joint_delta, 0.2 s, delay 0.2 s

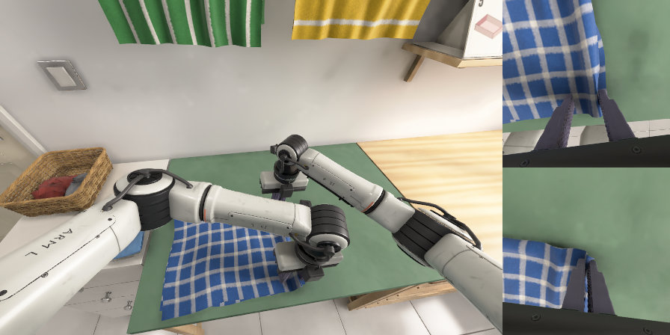R joints 53 17 -59 80 -126 96 42, 499 -83 799, -1 6 -100, 14 -99 -6, 5. L joints 70 -9 -98 90 -109 90 109, 292 -105 803, -1 7 -100, 14 -99 -7, 40. Torso joints 372. Base. Head 0 45. Camera 151 0 1344, 71 0 -71, 0 -100 0

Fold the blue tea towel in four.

R500500500500500500500497 L499492500487499498497500 B500500500
